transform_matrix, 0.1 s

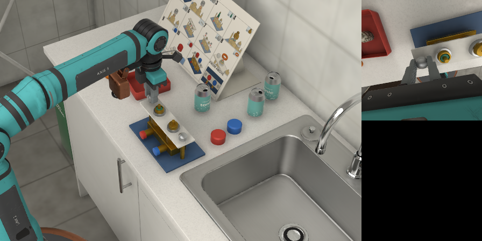R 469 286 119, 0 0 -100, 39 -92 0, 25. Camera 318 -1035 1335, 13 70 -71, 99 -17 2
matrix: 0.921 0.390 0.002 0.469 0.390 -0.921 -0.002 0.286 0.001 0.002 -1.000 0.119; gripper: 0.025

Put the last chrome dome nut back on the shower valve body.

matrix: 0.921 0.389 0.003 0.469 0.389 -0.921 -0.001 0.286 0.002 0.002 -1.000 0.109; gripper: 0.013
